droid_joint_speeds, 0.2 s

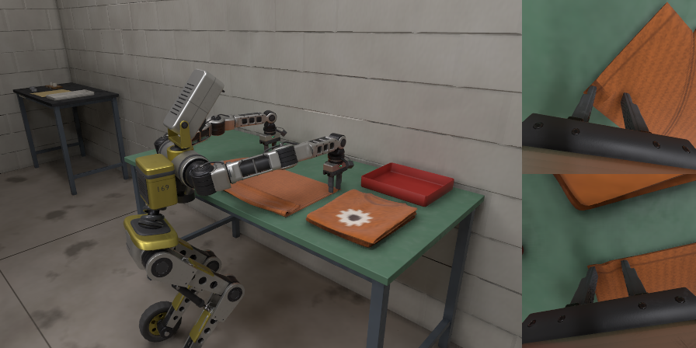R joints 102 18 -114 34 -67 88 -91, 619 -249 815, 0 0 -100, -97 -24 0, 40. L joints 100 21 -107 32 106 -91 -66, 619 277 815, 0 0 -100, -97 -24 0, 42. Torso joints 218. Base. Camera -435 -1466 1506, 46 81 -36, 86 -50 -2

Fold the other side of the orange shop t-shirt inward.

[0.03, 0.08, -0.01, 0.16, -0.01, -0.03, 0.06, 0.69, 0.03, 0.10, 0.00, 0.21, -0.01, 0.03, 0.07, 0.69, 0.000, 0.000, 0.000, 0.00]
